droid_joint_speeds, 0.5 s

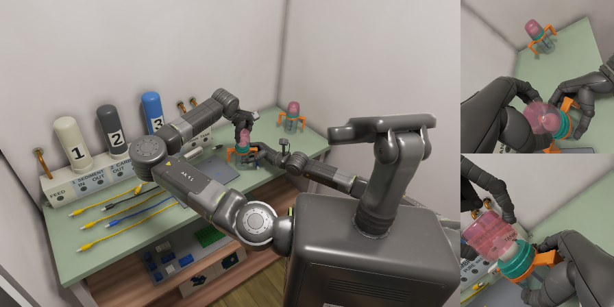R joints 66 -10 -79 58 -133 11 -89, 521 329 917, -19 94 -30, 98 20 0, 51, tips 15 12 124, 21 77 125, 5 78 125, -12 76 122, -28 73 109. L joints 118 69 -105 102 89 -60 15, 518 333 1016, 1 3 -100, -94 34 0, 47, tips 15 -16 124, 24 -78 125, 6 -78 125, -10 -42 56, -22 -41 51. Torso joints 256. Base. Camera -383 198 1703, 75 15 -65, 19 -98 -1

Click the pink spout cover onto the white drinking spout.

[0.00, 0.00, 0.00, 0.00, 0.00, 0.00, 0.00, 0.63, 0.000, 0.000, 0.000, 0.000, 0.000, 0.000, 0.000, 0.000, 0.000, 0.000, 0.000, 0.000, 0.000, 0.000, 0.000, -0.08, 0.01, -0.02, 0.03, -0.08, 0.08, 0.03, 0.66, 0.000, 0.000, 0.000, 0.000, 0.000, 0.000, 0.000, 0.000, 0.000, 0.000, 0.000, 0.000, 0.000, 0.000, 0.000, 0.000, 0.000, 0.000, 0.000]
